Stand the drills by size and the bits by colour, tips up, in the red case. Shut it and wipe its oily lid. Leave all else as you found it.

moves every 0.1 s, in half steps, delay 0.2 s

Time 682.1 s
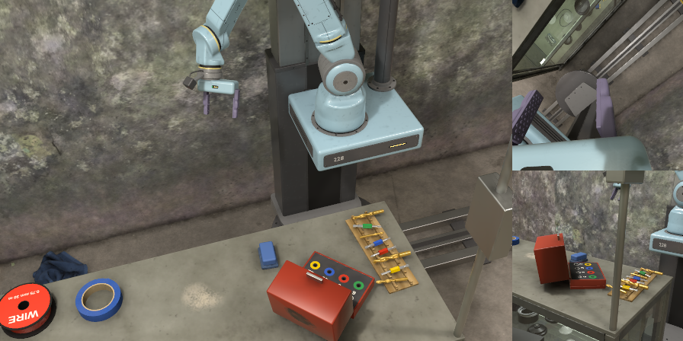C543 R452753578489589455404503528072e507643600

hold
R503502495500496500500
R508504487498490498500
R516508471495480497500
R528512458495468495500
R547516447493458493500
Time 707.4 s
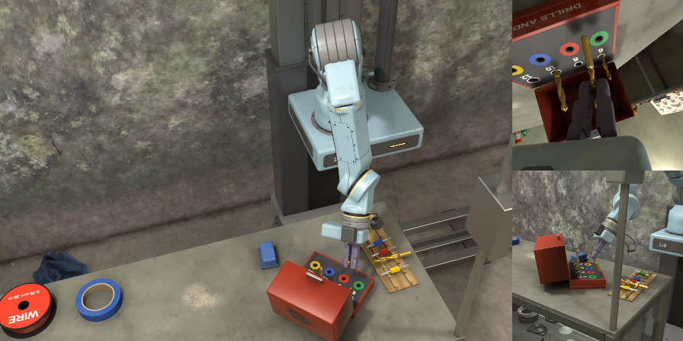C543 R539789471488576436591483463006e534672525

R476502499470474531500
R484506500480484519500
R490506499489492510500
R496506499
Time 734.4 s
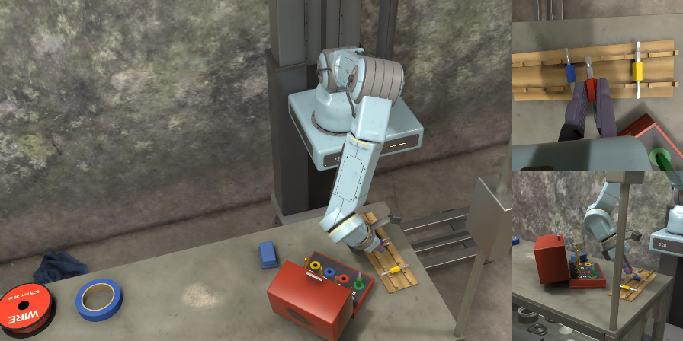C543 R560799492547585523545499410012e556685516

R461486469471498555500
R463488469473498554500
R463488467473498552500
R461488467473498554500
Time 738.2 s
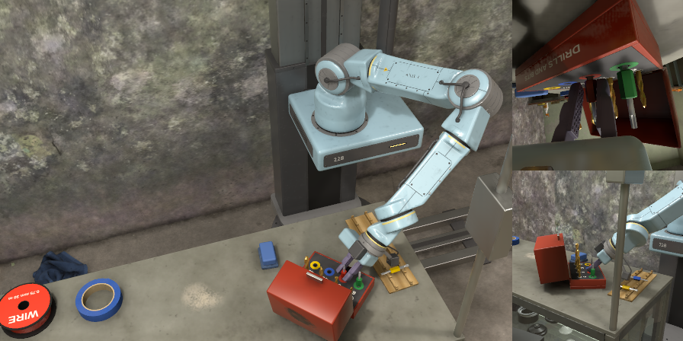C543 R536802473441574468548500412017e613712531

R502480502
R509462505502496502500
R517440508509488505500
R524436515521478509500
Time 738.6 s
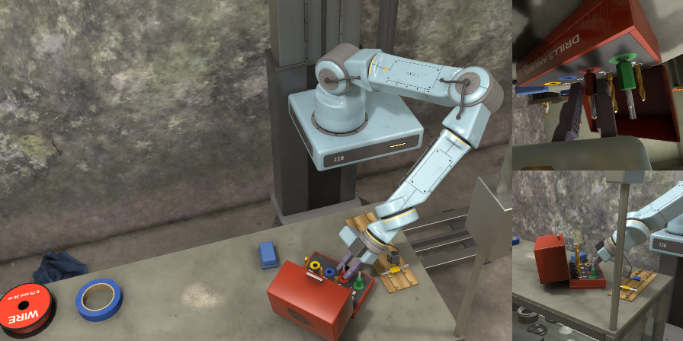C543 R537798473441574467549501413017e614709533

R529450522535462517500
R531472530546446524500
R531492536557436528500
R532508540561430530503
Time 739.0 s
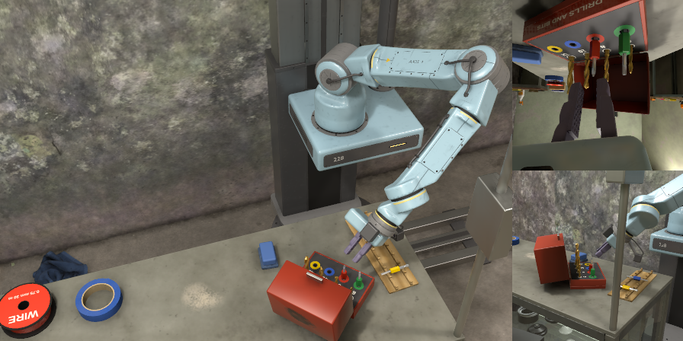C543 R543787478441574469569527433017e618701542

R532518540563428531500
R526520541563430529500
R526522541563430529500
R526522541561428530500
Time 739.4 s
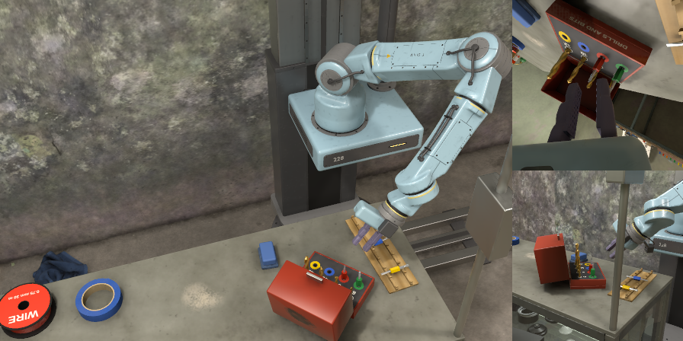C543 R550790487440575472578562498020e620697547

R526522541563426531500
R526520539563428531500
R524518539561430530500
R524518539561430530500
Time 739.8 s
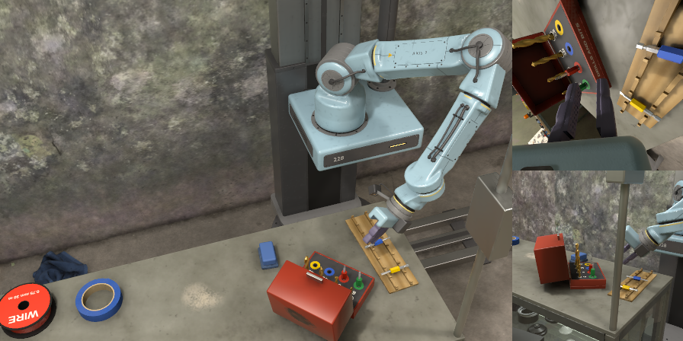C543 R555794496438573473544561565020e624698552

R523520537563428529500
R523522533561432530500
R518520530552440527500
R516520524541452520500
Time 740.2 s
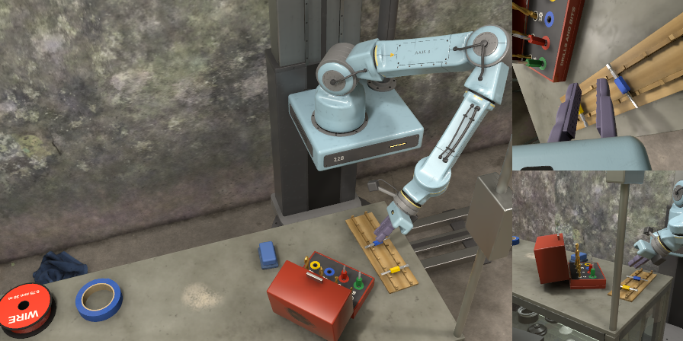C543 R560799504436572473488525596020e627699557

R510516517528468512500
R507512509517482506500
R502506502507494503500
hold
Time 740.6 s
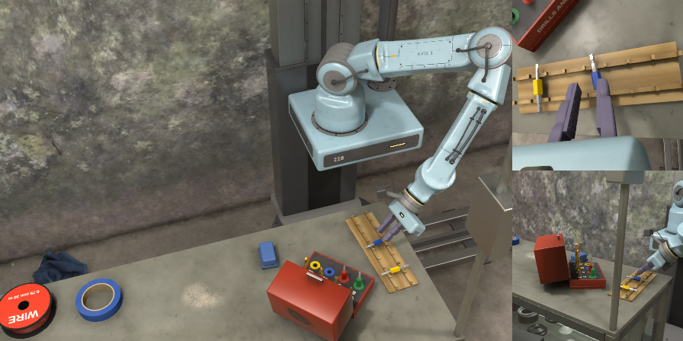C543 R563802508435571472461500592020e629701559

hold
hold
R498504502500496498500
R497506505500494498500
R492510503
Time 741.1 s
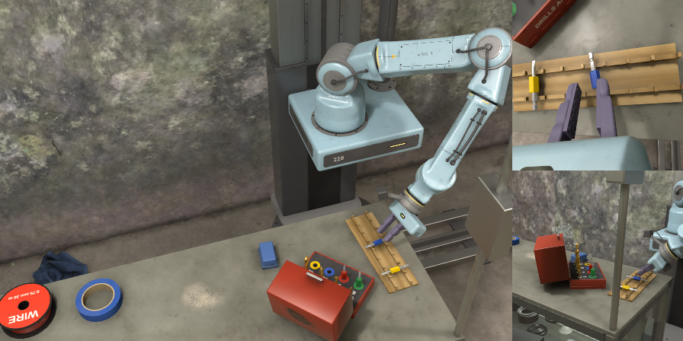C543 R563803508435571472460500592020e629702559

R492514499
R490520497498498500500
R490522497
R492520497
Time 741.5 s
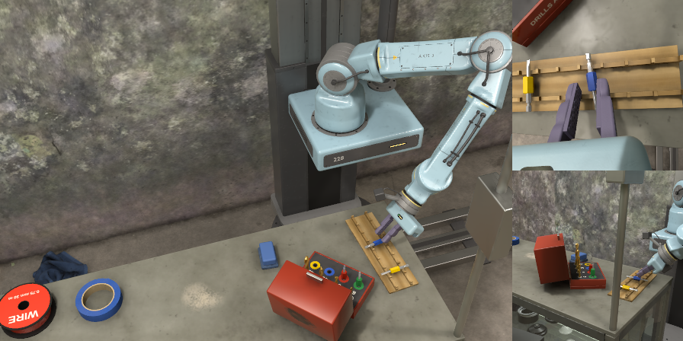C543 R561805508436571470458500591020e631707559

R493518495
R497512496
R501504496500500500479
hold
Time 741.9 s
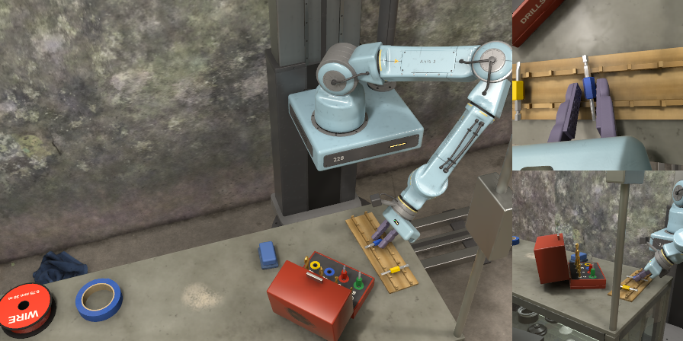C543 R559810507436571469457501590020e632711557

R500500498
hold
hold
hold
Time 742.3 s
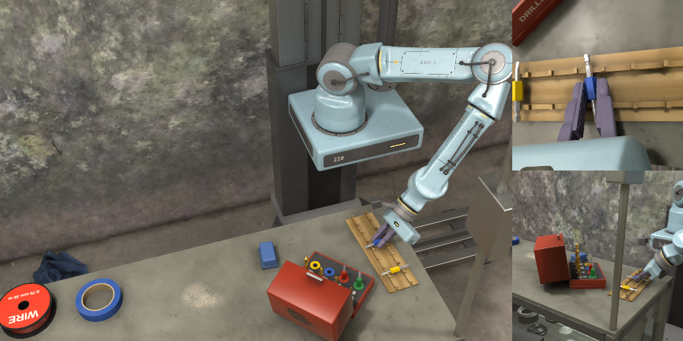C543 R560810507436571469457501590012e632711557

hold
R500494500
R500486500
R495474497497506494500
R489466492490516483500
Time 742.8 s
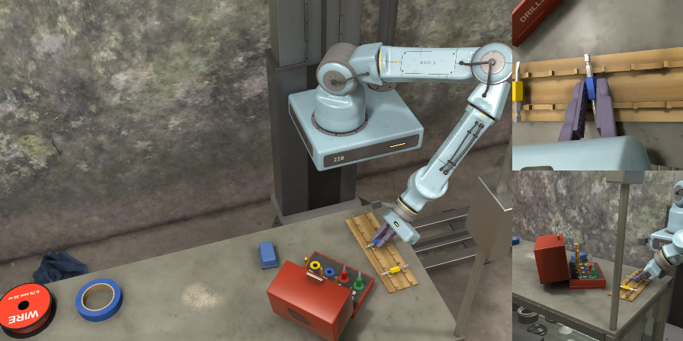C543 R560809507436571469457501590012e631710557

R477466483479532469500
R468470474469546456500
R461476467462558445500
R456480464457566439500
